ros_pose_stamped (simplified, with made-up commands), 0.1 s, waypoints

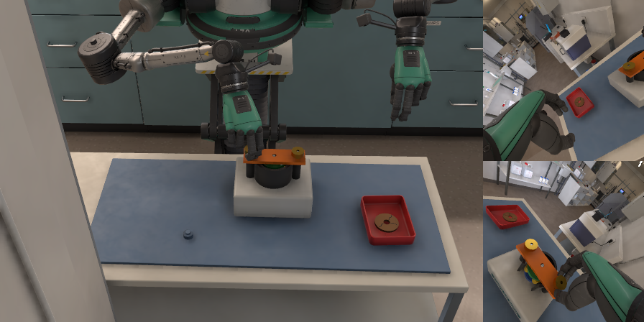R 508 27 980, 0 -1 -100, 94 34 -1, 20, tips 15 28 124, 23 64 125, 6 62 125, -10 44 56, -22 42 51. L 439 353 1051, 0 -1 -100, -100 1 0, 43, tips 15 -18 124, 24 -75 125, 7 -76 125, -10 -40 66, -22 -39 59. Base. Camera 1473 51 1808, -75 -3 -67, -4 100 -1
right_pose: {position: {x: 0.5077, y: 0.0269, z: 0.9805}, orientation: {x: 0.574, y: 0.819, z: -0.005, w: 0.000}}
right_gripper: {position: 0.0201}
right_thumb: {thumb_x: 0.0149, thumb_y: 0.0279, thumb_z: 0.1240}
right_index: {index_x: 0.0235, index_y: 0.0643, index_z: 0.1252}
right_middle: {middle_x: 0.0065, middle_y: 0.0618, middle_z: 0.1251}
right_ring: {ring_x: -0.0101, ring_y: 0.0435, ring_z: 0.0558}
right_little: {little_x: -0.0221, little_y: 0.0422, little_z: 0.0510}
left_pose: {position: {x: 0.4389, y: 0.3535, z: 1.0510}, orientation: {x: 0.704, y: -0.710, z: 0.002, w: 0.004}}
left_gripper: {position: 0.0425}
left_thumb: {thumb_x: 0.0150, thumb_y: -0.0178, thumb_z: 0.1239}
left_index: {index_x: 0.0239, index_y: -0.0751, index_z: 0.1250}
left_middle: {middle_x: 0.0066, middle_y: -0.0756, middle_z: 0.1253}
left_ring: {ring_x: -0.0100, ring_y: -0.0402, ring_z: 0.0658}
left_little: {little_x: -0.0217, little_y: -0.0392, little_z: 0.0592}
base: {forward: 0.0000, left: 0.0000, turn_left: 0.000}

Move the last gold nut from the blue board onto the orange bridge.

right_pose: {position: {x: 0.5080, y: 0.0271, z: 0.9811}, orientation: {x: 0.574, y: 0.819, z: -0.006, w: 0.000}}
right_gripper: {position: 0.0046}
right_thumb: {thumb_x: 0.0165, thumb_y: 0.0381, thumb_z: 0.1214}
right_index: {index_x: 0.0226, index_y: 0.0587, index_z: 0.1237}
right_middle: {middle_x: 0.0064, middle_y: 0.0589, middle_z: 0.1241}
right_ring: {ring_x: -0.0103, ring_y: 0.0437, ring_z: 0.0556}
right_little: {little_x: -0.0217, little_y: 0.0423, little_z: 0.0511}
left_pose: {position: {x: 0.4393, y: 0.3538, z: 1.0506}, orientation: {x: 0.700, y: -0.714, z: 0.000, w: 0.004}}
left_gripper: {position: 0.0424}
left_thumb: {thumb_x: 0.0151, thumb_y: -0.0178, thumb_z: 0.1239}
left_middle: {middle_x: 0.0066, middle_y: -0.0757, middle_z: 0.1253}
left_ring: {ring_x: -0.0100, ring_y: -0.0403, ring_z: 0.0654}
left_little: {little_x: -0.0211, little_y: -0.0391, little_z: 0.0583}
base: {forward: 0.0000, left: -0.0001, turn_left: 0.000}
